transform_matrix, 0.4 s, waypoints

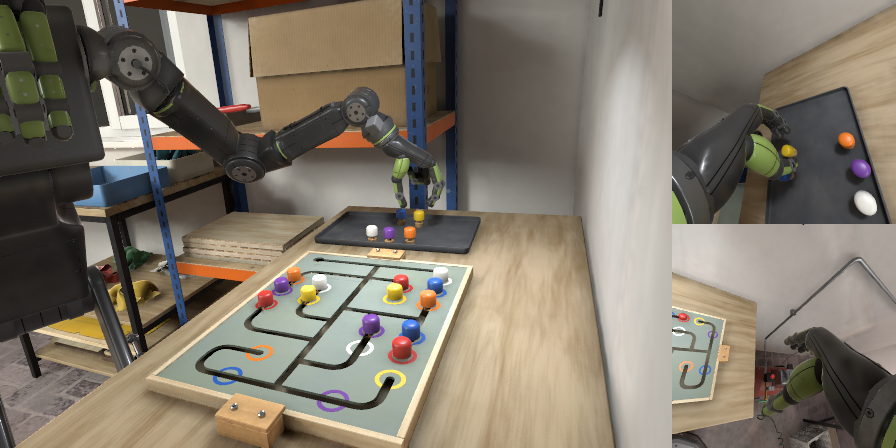R 511 10 312, 0 0 -100, 100 0 0, 96, tips 15 -12 123, 21 106 124, 4 106 125, -13 107 122, -28 104 102. L 319 657 68, 0 -1 -100, -64 -77 1, 39, tips 15 -19 125, 24 -73 125, 6 -74 126, -10 -40 66, -22 -39 59. Base. Camera 945 -40 329, -75 58 -31, 63 77 -8
right matrix: 0.000 1.000 -0.001 0.511 1.000 0.000 -0.002 0.010 -0.002 -0.001 -1.000 0.312; gripper: 0.096; thumb: 0.015 -0.012 0.123; index: 0.021 0.106 0.124; middle: 0.004 0.106 0.125; ring: -0.013 0.107 0.122; little: -0.028 0.104 0.102
left matrix: 0.771 -0.636 -0.002 0.319 -0.636 -0.771 -0.006 0.657 0.002 0.005 -1.000 0.068; gripper: 0.039; thumb: 0.015 -0.019 0.125; index: 0.024 -0.073 0.125; middle: 0.006 -0.074 0.126; ring: -0.010 -0.040 0.066; little: -0.022 -0.039 0.059
base: 0.000 0.000 0.000

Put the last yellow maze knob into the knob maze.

right matrix: 0.000 1.000 -0.002 0.511 1.000 0.000 -0.002 0.010 -0.002 -0.002 -1.000 0.312
left matrix: 0.782 -0.623 -0.006 0.308 -0.624 -0.782 0.002 0.672 -0.006 0.002 -1.000 0.059; thumb: 0.014 -0.020 0.125; ring: -0.010 -0.040 0.065; little: -0.021 -0.039 0.058
